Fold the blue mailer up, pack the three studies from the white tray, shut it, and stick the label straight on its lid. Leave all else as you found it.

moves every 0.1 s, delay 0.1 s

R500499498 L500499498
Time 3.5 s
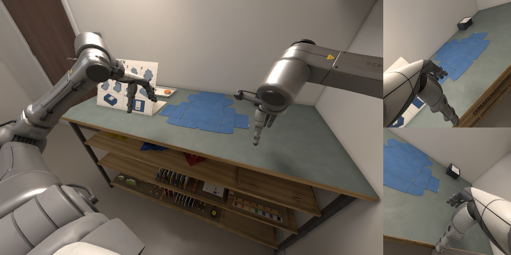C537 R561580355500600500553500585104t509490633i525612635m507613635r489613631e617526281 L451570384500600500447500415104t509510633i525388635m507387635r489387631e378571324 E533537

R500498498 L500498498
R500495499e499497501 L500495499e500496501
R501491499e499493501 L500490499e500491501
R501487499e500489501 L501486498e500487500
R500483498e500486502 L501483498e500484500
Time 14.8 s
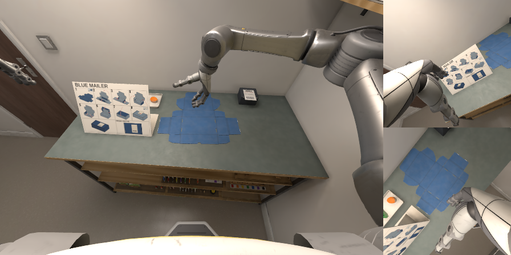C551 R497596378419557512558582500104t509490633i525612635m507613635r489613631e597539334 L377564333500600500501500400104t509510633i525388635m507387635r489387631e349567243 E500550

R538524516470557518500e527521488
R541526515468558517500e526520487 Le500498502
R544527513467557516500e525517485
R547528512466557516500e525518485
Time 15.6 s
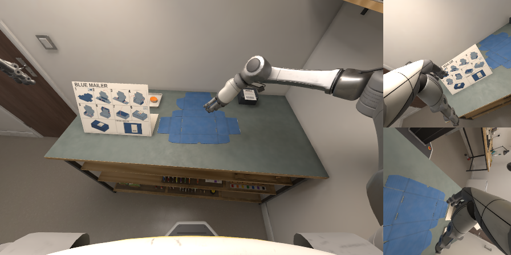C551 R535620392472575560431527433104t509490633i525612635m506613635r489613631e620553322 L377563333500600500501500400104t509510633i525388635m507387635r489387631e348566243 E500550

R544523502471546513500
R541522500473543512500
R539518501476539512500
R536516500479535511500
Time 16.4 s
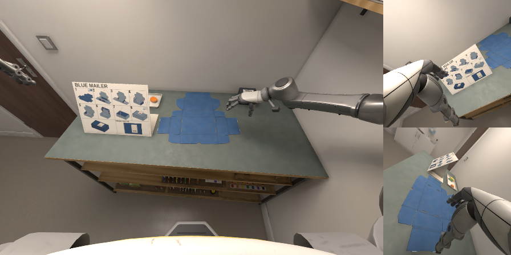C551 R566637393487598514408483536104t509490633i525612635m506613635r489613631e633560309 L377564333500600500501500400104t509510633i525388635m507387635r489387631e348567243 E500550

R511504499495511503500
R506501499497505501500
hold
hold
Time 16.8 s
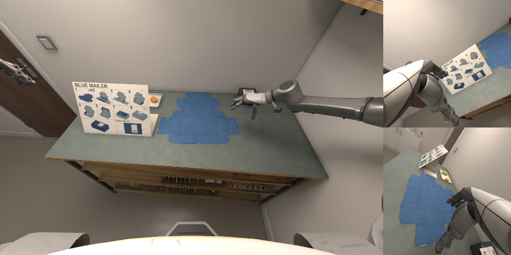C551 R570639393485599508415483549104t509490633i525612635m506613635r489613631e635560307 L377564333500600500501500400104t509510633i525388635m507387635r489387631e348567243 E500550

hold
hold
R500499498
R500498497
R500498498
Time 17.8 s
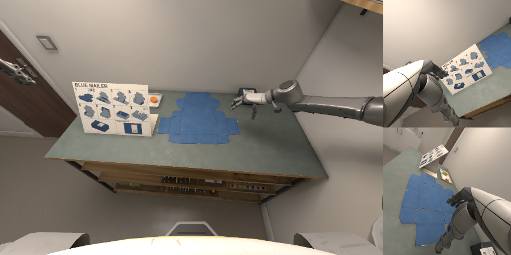C551 R570638392485599508414483549104t509490633i525612635m506613635r489613631e635560307 L377564333500600500501500400104t509510633i525388635m507387635r489387631e348567243 E500550

L504503506501499498500
L506506511502499497500
L508508517503498496500e501505509
L511509521504497494500e503508515
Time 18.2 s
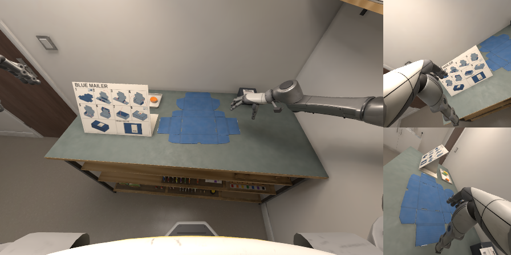C551 R570638392485599508414483549104t509490633i525612635m506613635r489613631e635560307 L378565337503600501503501400104t509510633i525388635m507387635r489387631e348567245 E500550

L515512525504497493500
L518514529505497493500
L521515532506497492500
L525516534507497491500e505511520
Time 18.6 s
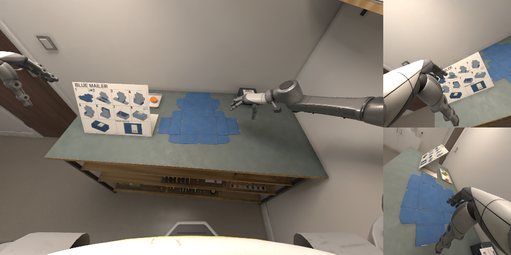C551 R570639392485599508414483549104t509490633i525612635m506613635r489613631e635560307 L384571348512599506507506400104t509510633i525388635m507387635r489387631e349570251 E500550

L531518536507497491500e506510523
L536519537507498490500e507510525
L542520537507500490500e509511528
L547521536507501490500e510511529
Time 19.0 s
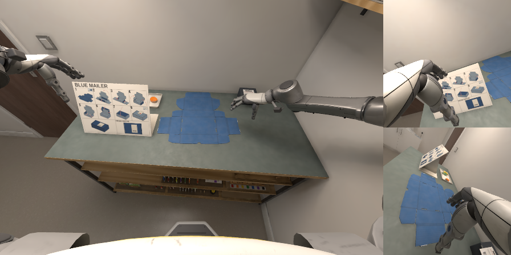C551 R570638392485599508414483549104t509490633i525612635m506613635r489613631e635560307 L397578365524596515512512402104t509510633i525388635m507387635r489387631e352573260 E500550

L552521534508502490500e512510531
L556521532508504490500e513510531
L559521531507506490500e515507534
L560521530507508492500e517506536
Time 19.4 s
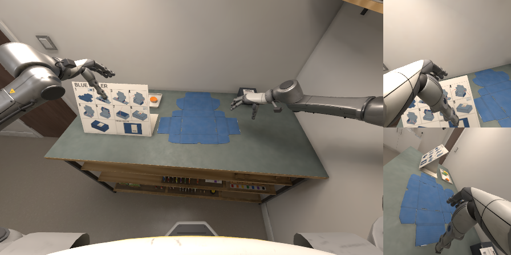C551 R570638392486599508414483549104t509490633i525612635m506613635r489613631e635560307 L419588381537590523511520403104t509510633i525388635m507387635r489387631e356576273 E500550

L559522528508510495500e519504537
L559523526509511498500e521501538
L558524523509513500500e524497540
L557525518509515502500e524491539
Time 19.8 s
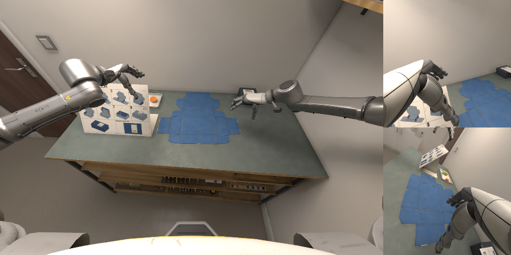C551 R570638392485599508414483549104t509490633i525612635m506613635r489613631e635560306 L444597394547585525499529404104t509510633i525388635m506387635r489387631e363576289 E500550

L555526512508517504500e526490538
L552527505508518506500e527488536
L547528500507518508500e527484534
L540528495506519509500e526482531
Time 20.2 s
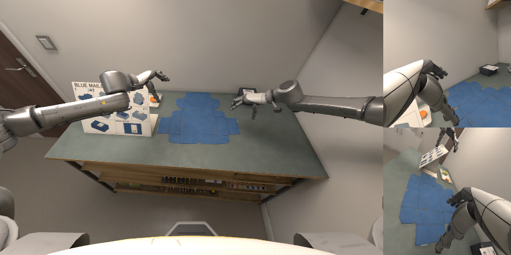C551 R570638392485599508414483549104t509490633i525612635m506613635r489613631e635560306 L468609400547585523474539411104t509510633i525388635m506387635r489387631e373571305 E500550

L532528492505519510500e525479528
L524528490504519511500e525480525
L516527489502518512500e525479523
L509525489501516512500e523479520
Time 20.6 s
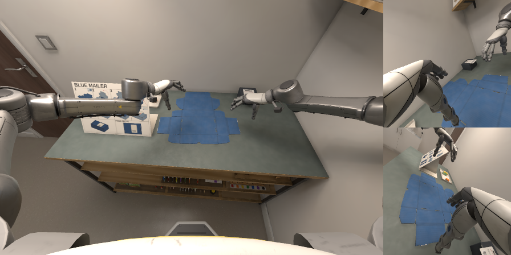C551 R570638392485599508414483549104t509490633i525612635m506613635r489613631e635560306 L482622398539590518445538426104t509510633i525388635m506387635r489387631e383563316 E500550

L502522490501514512500e521479517
L498519491501513511500e519481515
L495516493500511510500
L493513494499509509500
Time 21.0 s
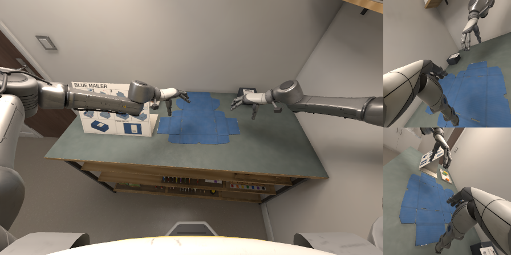C551 R570638392485599508415483549104t509490633i525612635m506613635r489613631e635559306 L484633394526596512425528441104t509510633i525388635m506387635r489387631e390555322 E500550

L493509495500507508500
L493506496500505506500
L495504497499504504500
L497501498
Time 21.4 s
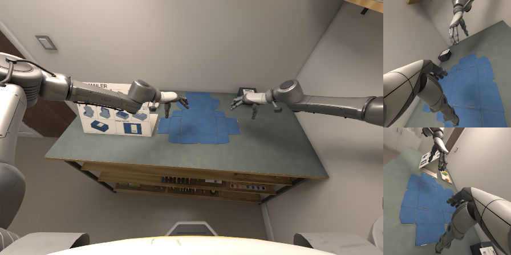C551 R570638392485599508415483549104t509490633i525612635m506613635r489613631e635559306 L481638392516598509416519449104t509510633i525388635m506387635r489387631e394549325 E500550

hold
hold
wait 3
L499498498
hold
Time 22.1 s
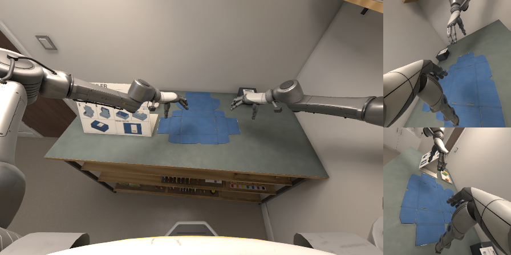C551 R570638392485599508415483549104t509490633i525612635m506613635r489613631e635559306 L480638392515599508415517451104t509510633i525388635m506387635r489387631e395548326 E500550

hold
L499499498
Li499500500m500502500
Li497500500m499521498r499511501
Li494500500m498547484r499545493
Li493500500m500559458r500563468
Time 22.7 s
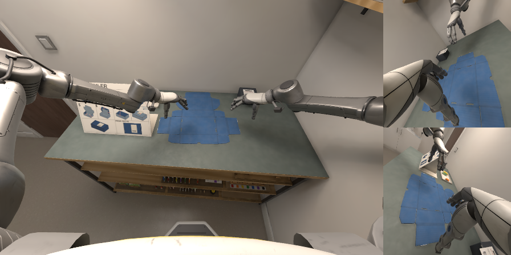C551 R570638392485599508415483549104t509490633i525612635m506613635r489613631e635559306 L480638392515599508415517451104t509510633i524388635m506393635r488389632e395547326 E500550

Lm501542454r501555444
Li497500500m502518466r502526449
hold
Lm500502493
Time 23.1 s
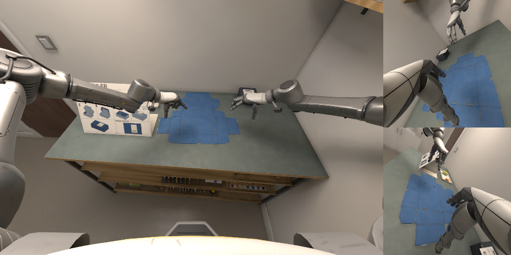C551 R570638392485599508415483549104t509490633i525612635m506613635r489613631e635559306 L480638391515599508415517451074t509510633i517389635m506452588r489457581e395547326 E500550

Lm500500495r500499497
Ri499500500m500498500
Ri497500500m499479498r499489501
Ri494500500m498453484r499455493
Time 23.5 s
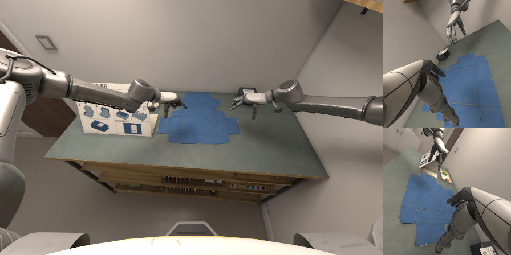C551 R570638392485599508415483549104t509490633i525612635m506612635r489613631e635559306 L480638391515599508415517451074t509510633i516388634m506453581r489456571e395547326 E500550

Ri493500500m500441458r500437468
Rm501457454r501445443
Ri497500500m502482466r502474449
Rm501496486r501495472
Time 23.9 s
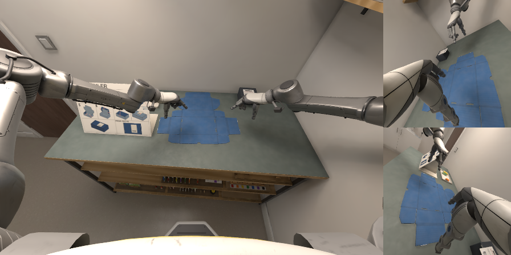C551 R570638392485599508415483549075t509490633i517612635m506551598r488548600e635559306 L480638391515599508415517451074t509510633i516388634m506453580r489456571e395547326 E500550

Rm500499493r500500492
Rm500500495r500500498
Rr500500499
hold
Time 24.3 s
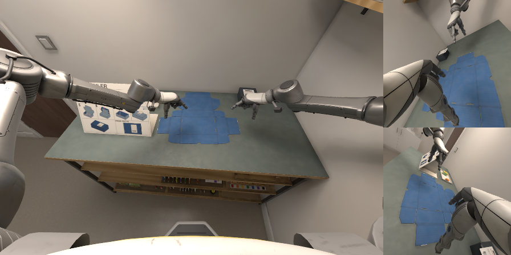C551 R570638392485599508415483549073t509490633i516612634m506547582r489543572e635559306 L480638391515599508415517451074t509510633i516388634m506453580r489456571e395547326 E500550

hold
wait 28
R489509503499501499500t501505501i500493501 L504514504499498502500t501495501i500507501
R477520507498502497500t501509501i500491501 L508529510497497505500t501491501i500509501
R469529511497503495500t502511501 L512541514496496507500t502489501
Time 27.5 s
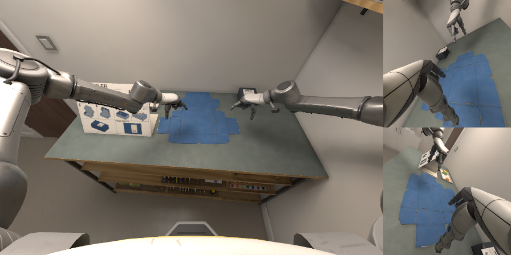C551 R567641393486599507415484550069t509493634i516608635m507547580r489543572e634560308 L481642393513599507415514449069t509507634i516392635m507453580r489456571e397548328 E500550

R465533512497503494500t501504500i500495500 L513545516496495508500t501496500i500505500
R463533512497503494500t501502500i500496500 L512546514497495507500t501498499i500504500
R463532511497504494500t500499500i500498500 L510542511498496506500t500501500i500502501
R467532509498503494500t500508501i500492501m500500499r500500498 L506537505499498504500t500491501i500509501m500500499r500500499
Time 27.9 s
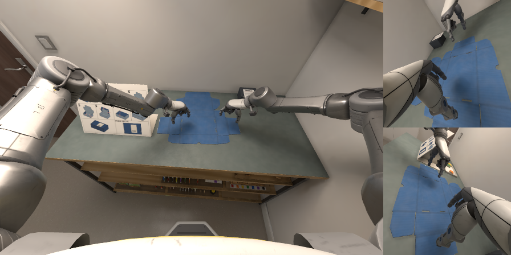C551 R553656398494600502416494555058t510500634i516600635m507547580r489543572e620565319 L486662399502600501418502443058t510500634i516400635m506453580r489456571e414556334 E500550

R473533507498502495500t500500499i500499500m500499500r500500499 L502531501500499502500t500498500i500501500m500501500r500501500
R483531504t500502500m500499500 L499523499t500495500i500504500
R493528500500501499500t499505500i500494500m500500499 L500515498t500486500i500512500m500500497r500500498
R499521498t500501500i500501500m500501500r500500501 L500507498t500501500i500498500m500499500r500500501
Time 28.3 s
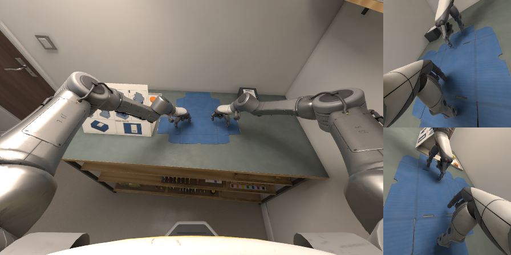C551 R544670401500600499418500557054t511502634i516598635m507546580r489543571e606572327 L487673401500600500418500442051t511495634i516404636m507453580r489457571e423567335 E500550

R501515498 Lt500503499i500496499m500500501
R500508500m500500501 L499507498t499505499i500495499
Ri500506499 Lt499505499i500494499
Rt499498499i499507499 Lt499505500
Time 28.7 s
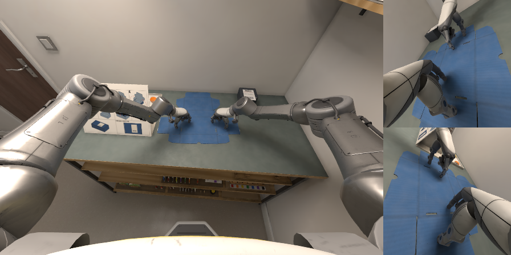C551 R543674402499600500418499557050t511504634i517594636m507547580r489543571e604578328 L487674402500600501418500442050t511494634i516403635m507453580r489457572e423569336 E500550

Ri499508499 Lt499505500i501495500
R501506498t500498500 L499506498i501494500
R504505492i500505500 L502504492t499504500
R507503485i500503500 L505503484i501498500
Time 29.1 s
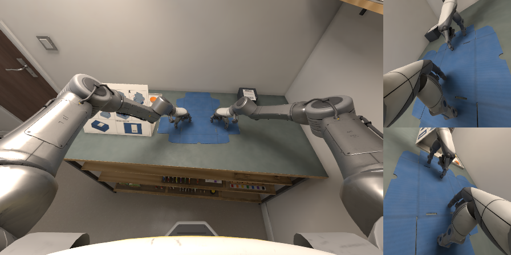C551 R543674402500600500418500557054t511504633i516601635m507547580r489543571e603578328 L487674402500600501419500442056t511498634i516399635m507453580r489457572e423569336 E500550

R511503474 L510502473t500501500i501501500
R515503465t499496500i500498500 L514502465t501491500i501510501m500500499r500500498
R516503462i500497501 L516502462t501481501i501519502m500500496r500500497
R516503463t499495500i500496501 L515502463t502474500i502526501
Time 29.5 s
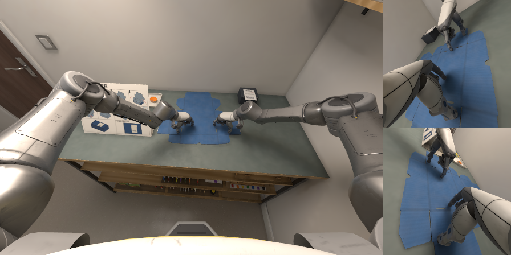C551 R548674391501600500418501557053t511505634i516603635m507547580r489543571e612573324 L492674390500600501419500442055t511497634i516400635m507453580r489457571e420567335 E500550

R516502464t500497500i501496501 L514503464t500486500i501517500m500500496r500500497e501499500
R515502466t500501500i501493501 L514504465t499498500i501504500m500500497r500500497e504499501
R513502471i501493501 L512504469t497508500i500494500m500500497r500500497e504502501
R510501476i501492501 L510504474t497511500i500491500m500500497r500499497e503504500
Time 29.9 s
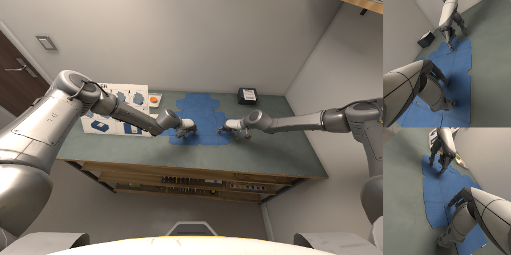C551 R555674377499600501418499558058t510501634i515604635m507547580r489543571e622570317 L498673377500600501419500442029t514480634i516417636m507453575r489457567e418566335 E500550

R506501485t500501500i502491501 L505504484t498510500i501492500m500500497r500499497e503504500
Ri502492501 Lt498508500i501494500m500499498e503504500
R500502497 Lt499506500i501494500m500499500r500499500
Ri501492501 Lt499506500m500500502r500500502
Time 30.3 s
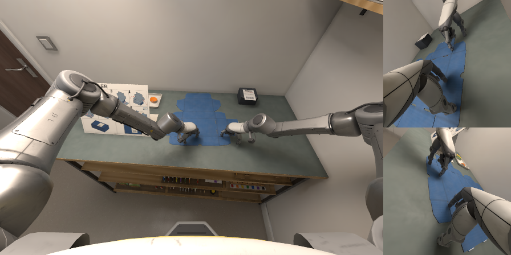C551 R557674373499600501418499558055t511502634i516601635m507547580r489543571e626570314 L500674373500600501419500442042t512489634i516409636m507453572r489456564e418566335 E500550

R500500497 L499502498t499506500i500493500m500500504r500500503
R501488499499500499500 L499491499r500501503
R502477504500502499500 L497480503500498500500m500500503r500500503
R504477520502509500500i500501500 L489479516502492499500t499503499i500497499m500500505r500501505
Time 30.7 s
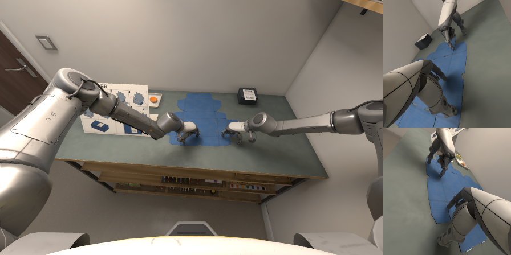C551 R557671373499600500419499558052t511503634i517594636m507547580r489543571e626567313 L500671373500600500419500442051t511495635i516403636m507452575r489456567e418564334 E500550

R506487532504515502500i500505500 L481486527503487498500t500502499
R507493540505517503500i500505499 L477493534504484498500i500499500m500500503
R507496542505518502500 L476496537504483498500
R508496543505519502500 L477497537505482498500
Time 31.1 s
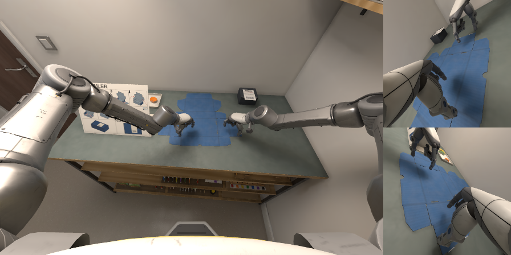C551 R560666388497600506433494574054t511503634i517598636m507547580r489543571e625564316 L492666385502600505432505427054t511497634i516401635m507453580r489457571e413561334 E500550

R508496542506519502500 L477497537505482498500
R508495542506519502500 L477496536505482498500e499512498
R507495541506518503500 L477496536505482498500e501512498
R507495541506518502500e475508516 L477496536506483498500e503513499
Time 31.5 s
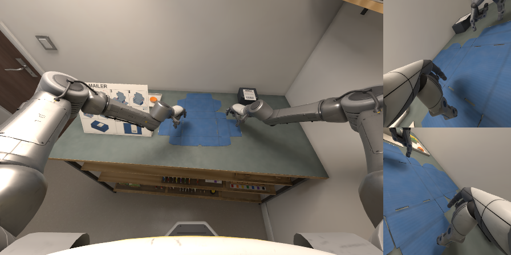C551 R563664407496599513456486589054t511503634i517599635m507547580r489543571e618565321 L483665401503599511454511412054t511497634i516401636m507453580r489457571e411565332 E500550

R508496541506519502500e471506518 L477496536506483498500e507514500
R507496542506519502500 L477497537505482498500e510515500
R507500539505518502500 L478497537505482497500e514515501
R505511526504512501500 L479499535505483498500
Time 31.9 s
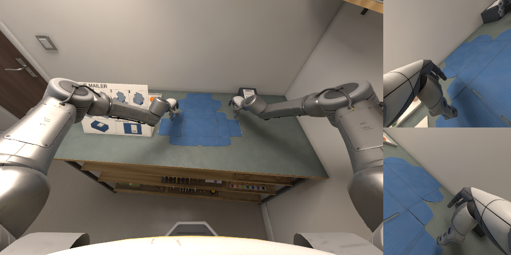C551 R566664425496598521482479596054t511503634i517599635m507547580r489543571e608567327 L473664418502598518478518404054t511497634i516401636m507453580r489457571e412570331 E500550

R502521512503506500500 L480503531505484499500
R501522503502503499500 L488512520504490499500
R500516499 L495520508503495500500
R499508498 L498520501
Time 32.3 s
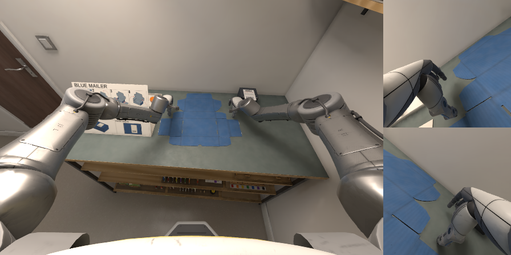C551 R567671431498597524490476597054t511503634i517599635m507547580r489543571e600577328 L465668430501597523497523403054t511497634i516401636m507453580r489457571e418577331 E500550

R499505497 L500515499
L501508499
hold
hold
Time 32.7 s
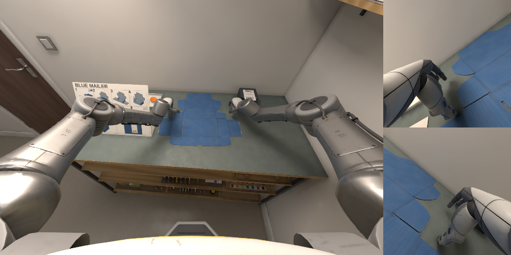C551 R568672432498597524491476597053t511504634i517599635m507547580r489543571e599579329 L465672431500597524498524403054t511497633i516401636m507453580r489457571e421584331 E500550

Rt500498500
L501504499t500501501
R499504495 L504503498
R500503490 L508502496
R502502486t499496499 L511502490e503502501
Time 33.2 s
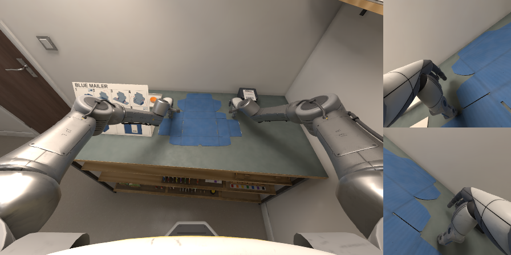C551 R568672431498597524491476597050t511506634i517599635m507547580r489543571e599578329 L466672431499597524498524403054t511496634i516401636m507453580r489457571e422583331 E500550

R505502481 L513502484501500499500t500502500
R509501475t499492499 L514502477
R511501470e522496489 L515502470t499505499
R512502468t499493499e521496489 L514502467
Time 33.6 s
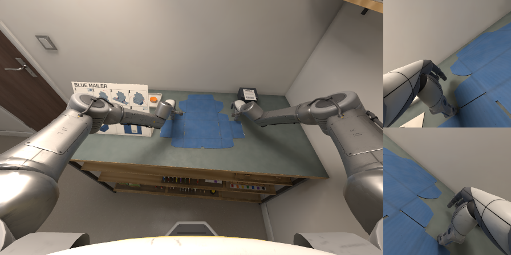C551 R571671423498597524491476597052t511505634i517599635m507547580r489543571e606575326 L471671423500597524498524403051t511494635i516401636m507453580r489457571e420581331 E500550

R512502468e521497487 L513502467t499506499
R513502468t499494500e522498485 L514502468
R513502470e521499484 L513502469t499505499
R511502473e516500488 L511502472
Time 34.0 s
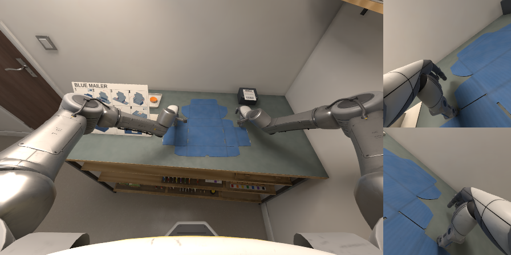C551 R576671411498597525491475596055t511502634i517599635m507547580r489543571e617571321 L477671411500597525498525403054t511497634i516401636m507453580r489457571e415581330 E500550

R508503478e511501491 L509503477
R504503486 L506502486
L503502493
Rt499496499
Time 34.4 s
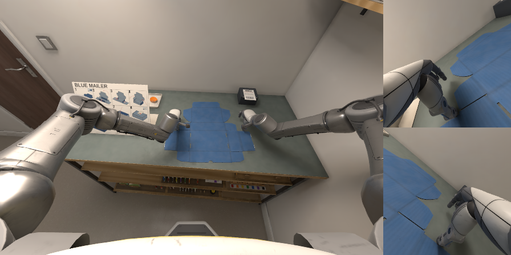C551 R579671404498597525491475596054t511502634i517599635m507547580r489543571e622569317 L480671404500597525498525403055t511498633i516401636m507453580r489457571e414581330 E500550

hold
R500501498t500498499i500497500 L500501498t500499500i500501500
R501493499500498500500t501503500i500493497 L498493499500502500500t501495500i500504500
R501485501501495501500t501507498i499490494 L497485501500504500500t502491496i500508496e494486502
R498487501501490501500t502511495i499490491 L498487500501509500500t502489493i500510493e493488501
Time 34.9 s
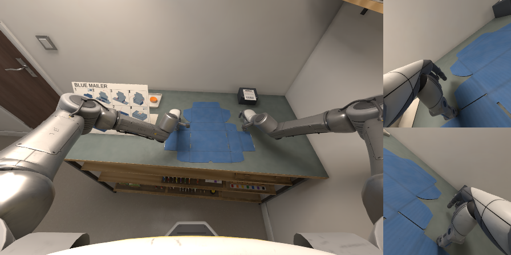C551 R580671404498597524490476597053t511502633i517595635m507547580r489543571e623568316 L480671404500597524497524403053t511496633i516403636m507453580r489457571e413580329 E500550

R494496498500484500500t503512492i500490491 L501495497501514500500t503489490i500510490e492496498
R491501498500481500500t502511490i500496495 L501501496500517500500t501494494i500507493e490500496
R493502498500480500500t501504495i500497497 L501503497500518499500t501497496i500504495e491503496
R495502498500480500500t501502497 L502503497500518499500t500498498i500503498
